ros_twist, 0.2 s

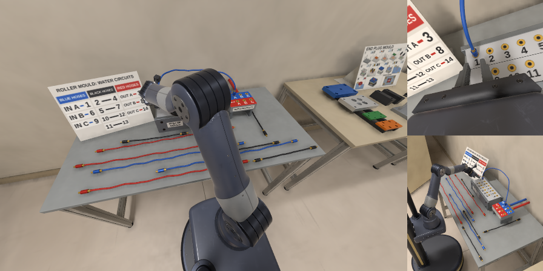R 668 252 964, 70 2 -71, 3 -100 0, 25. Base. Head -11 50. Camera 16 139 1425, 62 -13 -77, -20 -98 0

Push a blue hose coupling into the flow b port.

twist: {linear: {x: -0.161, y: -0.012, z: 0.167}, angular: {x: -0.04, y: 0.37, z: 0.36}}
gripper: {position: 0.046}
cmd_vel: {linear: {x: 0.000, y: 0.000}, angular: {z: 0.00}}
head: {pan: 0.00, tilt: 0.00}
